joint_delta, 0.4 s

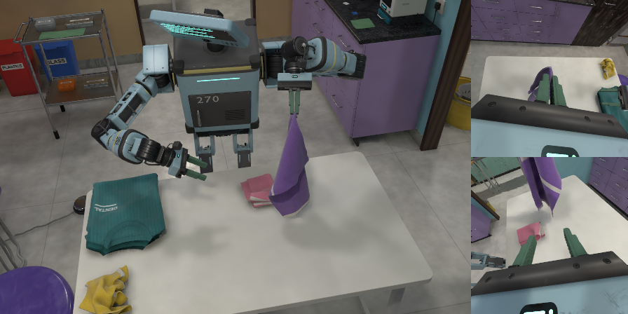R joints 79 41 -53 97 109 -62 -44, 519 -77 1073, 5 86 -50, 100 -7 0, 55. L joints 128 54 -70 114 78 -90 51, 515 243 1305, 73 -10 -67, -14 -99 -1, 5. Torso joints 468. Base. Camera 1733 16 2172, -76 2 -65, 6 100 -5

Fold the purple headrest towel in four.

R500500500499500500500500 L500500500500500501500501 B464568517
